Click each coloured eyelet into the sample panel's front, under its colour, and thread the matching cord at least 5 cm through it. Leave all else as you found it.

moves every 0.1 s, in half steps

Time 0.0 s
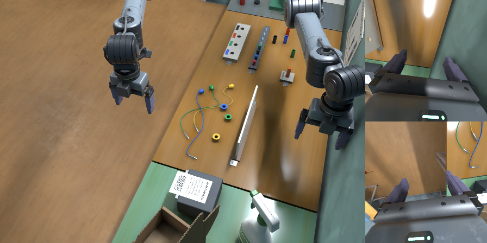C552 R459691420500600500594500465094e461645510 L585687384500600500594500465094e584647473

R500500500500500500460 L500500500500500500460
R499502501500498503460 L494500503497502500460
R497504503498496507460 L487498507494508500460
R497510506498494513500 L474498513492514500500
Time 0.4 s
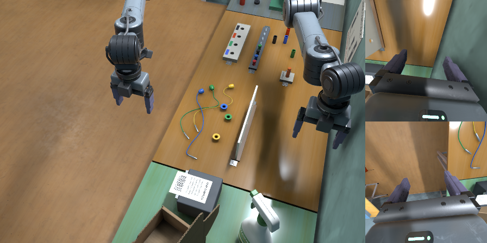C552 R458691421496600499594503467081e460645511 L583686385500600497592499461085e583648474

R494514508498490521460 L462498518486522499460
R492516510496486525460 L452498522482528498460
R491518511496484528500 L449496525479530498460
R491518511496484531500 L447496525479530498466
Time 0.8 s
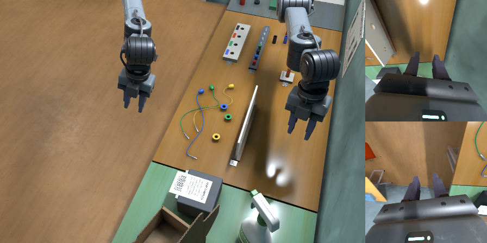C552 R457695423476597495595522477034e452646514 L572686390500598483582490444028e581651485

R491518511496484531500 L447496525480530499500
R492518510494482529500 L444494524480532499500
R492518510494482529500 L445494526479532498500
R492518510496484528500 L445494526479530498500
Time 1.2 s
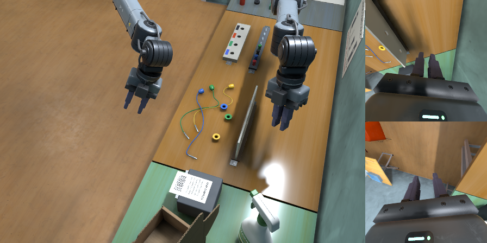C552 R455699425456589487589543488034e440643514 L560685396496595468566479428015e579654497

R492516510497486527500 L445494526480530499500
R495510507498490521500 L444494524480530499500
R496508504498492513500 L444496524477530499500
R499504501507484510500 L445494526477532499500
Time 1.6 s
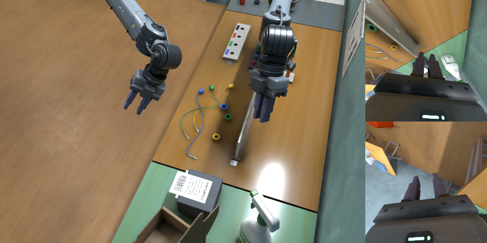C552 R454701426445581481583555495034e435640511 L547683401488588455548466419015e579654509

R500502503519470509500 L444494527480532499500
R500500500534452510500 L442494526480530499500
R500500500545436513500 L444494527479530498500e507496540
R500500500550426516500 L444492527479530498500e507494537
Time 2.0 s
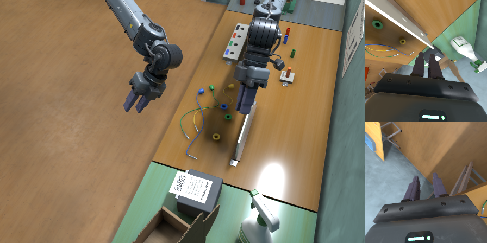C552 R454701427444581481570558543034e434639510 L535682407478581446528452417015e580653518

R500500500553422517500 L444494527480530499500e513494532
R501498499553424517500 L445494526480530499500
R503500500552424518500 L446494527480530499500
R500500500552424518500 L455494522483524499500
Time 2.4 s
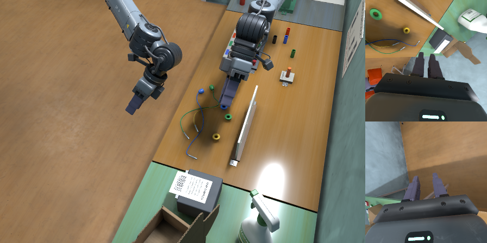C552 R454701427444581481522537591034e435639509 L523680413466573441509440421015e584652524

R497500500554424518500 L471496516489516499500
R499498499550430516500 L484498506494508500500
R501500499542440513500
R500500500527460508500 L499500501
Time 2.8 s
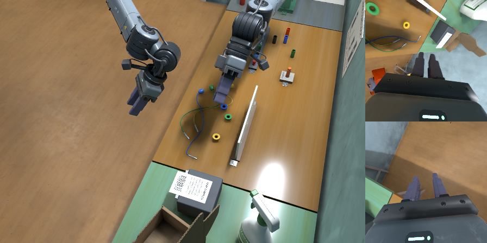C552 R454701426445581481472503596034e438638506 L520680414463571440505437423015e586652524

R500500500511484503500
hold
hold
hold
R500500500500500500500 B500500504
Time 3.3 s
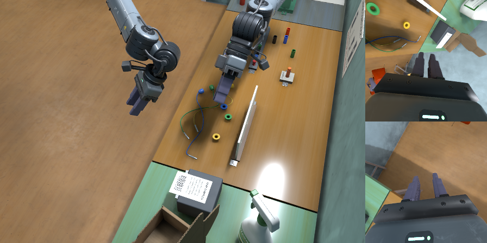C552 R454701426445581481468500595034e438638506 L520680414463571440505437423015e586652525

B500500515
B500499529
B500498542
B499498553
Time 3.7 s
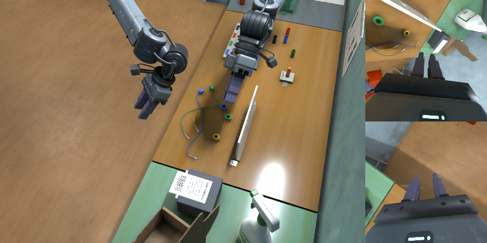C552 R463701421446581477461500592034e440638499 L529680414468571437511437423015e586652530

B499498563
R501500501 B499498569
B500498572
B500498572
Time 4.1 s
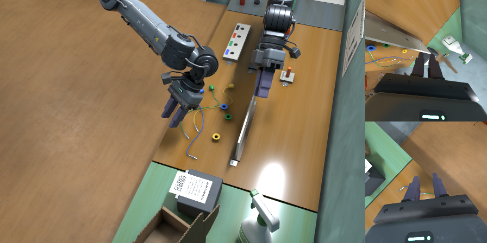C552 R487701412452581466443500582034e449638484 L554680419482571432526437427015e586652544

B499498569
B499498562
B500498554
B500498543
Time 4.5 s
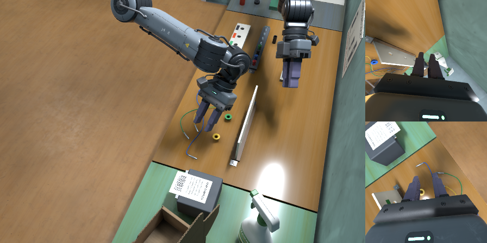C552 R511701408459581458428500569034e460638471 L575680428495571430540437434015e583652556

B500499530
B500500516
hold
hold
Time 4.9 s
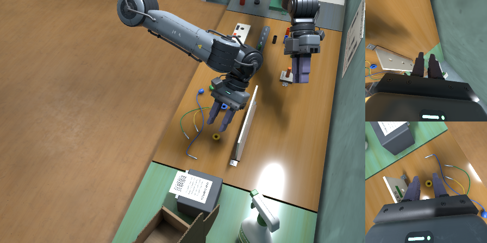C552 R519701407462581455424500565034e464638467 L582680431499571429544437436015e581652560

hold
hold
hold
R500510500
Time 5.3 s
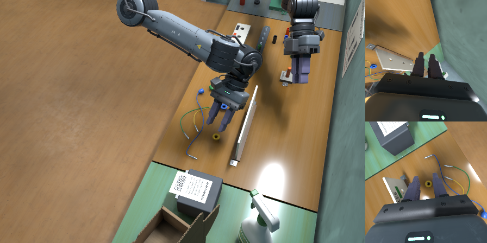C552 R519701408462581455424500565034e464638468 L581680431499571429544437436015e581652560

R500522500
R500536500
R497546500
R497546500
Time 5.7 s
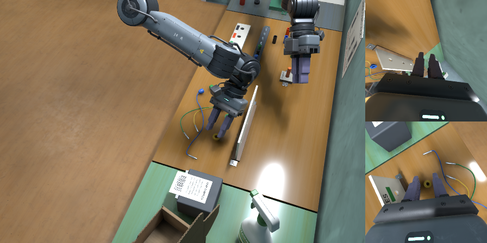C552 R518710408462581455424500565034e465636465 L581680431499571429544437436015e581652560

R497540500
R500526500
R501514501
R503506500
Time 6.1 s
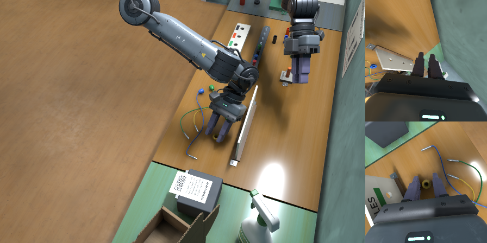C552 R518715408462581455424500565034e466635464 L581680431499571429544437436015e581652560

hold
R500500500
hold
R500500500500500500466
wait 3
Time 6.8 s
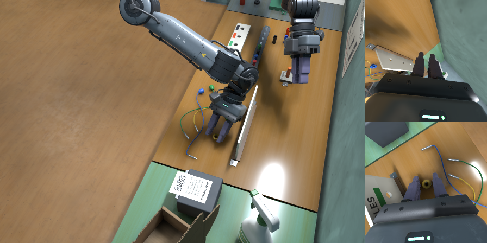C552 R518715408462581455424500565028e466635464 L581680431499571429544437436015e581652560

hold
hold
hold
R499496501500502494500
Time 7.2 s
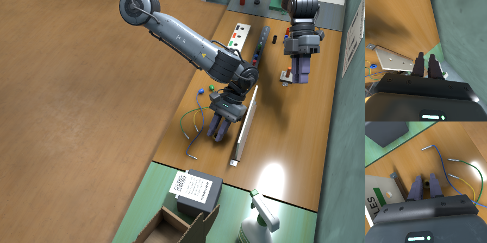C552 R518715408462581455424501565021e466635464 L582680431499571429544437436015e581652560

R500490503501504489500
R500482506500508479500
R502476509500510470500
R504474513499510466500
